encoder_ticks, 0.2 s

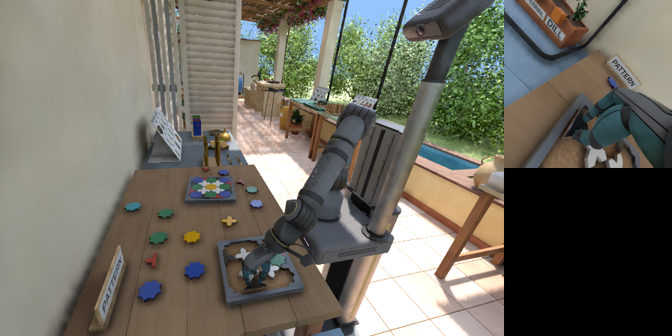R joints -77 21 -34 117 -38 24 79, 415 269 42, 0 0 -100, 100 0 0, 6, tips 13 25 105, 13 50 106, 5 37 56. Torso joints 526. Base. Camera 555 651 561, -25 -87 -43, -97 25 7
1177,2290,1659,3377,1617,2318,2950,6,13,25,105,13,50,106,5,37,56,526,0,0,2048

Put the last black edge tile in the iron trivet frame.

1173,2313,1652,3373,1619,2314,2975,0,13,33,103,14,44,104,5,37,56,526,0,0,2048
